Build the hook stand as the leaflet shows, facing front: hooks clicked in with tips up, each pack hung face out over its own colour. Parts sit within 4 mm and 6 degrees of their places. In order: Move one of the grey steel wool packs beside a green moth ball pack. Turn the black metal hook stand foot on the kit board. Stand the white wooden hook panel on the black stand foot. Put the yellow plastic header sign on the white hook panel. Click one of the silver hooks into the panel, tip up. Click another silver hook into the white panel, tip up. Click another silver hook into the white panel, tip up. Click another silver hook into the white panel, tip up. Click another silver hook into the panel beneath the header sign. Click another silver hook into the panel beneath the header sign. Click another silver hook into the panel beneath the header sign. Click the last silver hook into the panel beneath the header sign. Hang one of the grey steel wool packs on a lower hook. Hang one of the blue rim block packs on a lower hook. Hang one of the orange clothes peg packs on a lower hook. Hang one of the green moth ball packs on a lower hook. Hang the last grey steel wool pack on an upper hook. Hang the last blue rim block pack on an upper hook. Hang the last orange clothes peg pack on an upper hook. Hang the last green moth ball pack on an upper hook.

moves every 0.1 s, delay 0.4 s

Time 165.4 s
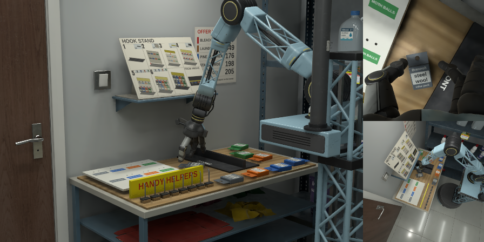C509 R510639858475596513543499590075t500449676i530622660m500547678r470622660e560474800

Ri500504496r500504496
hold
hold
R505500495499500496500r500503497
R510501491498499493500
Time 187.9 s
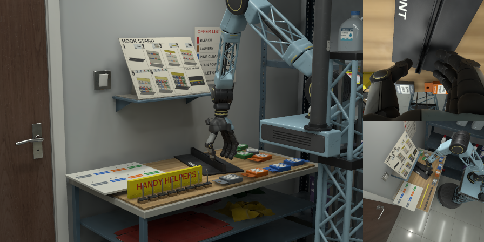C509 R546634844499600499581501559059t500458676i530540678m500540678r470540678e564463792

R499499510501485499500t500488500i500512500m500511500r500511500
R498499510501485499500t500488500i500512500m500511500r500511500
R497500511500485499500t500488500i500512500m500511500r500511500
R498500510500485499500t500487500i500511500m500511500r500511500
R498501509500485499500t500486499i500511499m500511499r500511499
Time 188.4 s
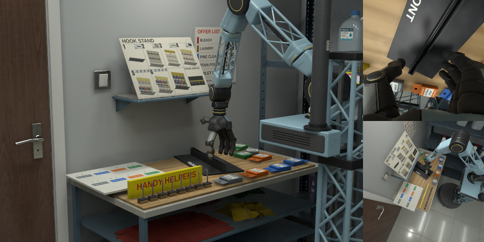C509 R545633849500600500562500578095t500440676i530557678m500558678r470558679e566464795

R498501509501486499500t500488499i500511499m500511499r500511499
R498501508500487500500t500492501i500511500m500511500r500512500
R499502507500489500500t500490500i500509500m500511500r500510500
R499502507500490500500t500492500i500507500m500508500r500508500
R499503507500491501500t500494499i500504500
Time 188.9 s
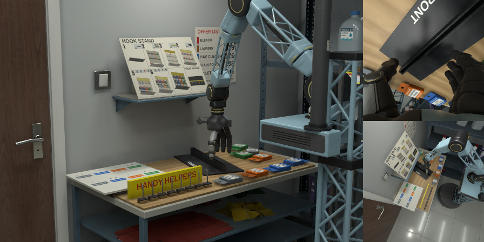C509 R544634854502600501539499592130t500422676i530575678m500575678r470575679e567465798

R499505505499492502500m500501500
R500506504499494502500t500499500
R500504503499497501500
hold
hold
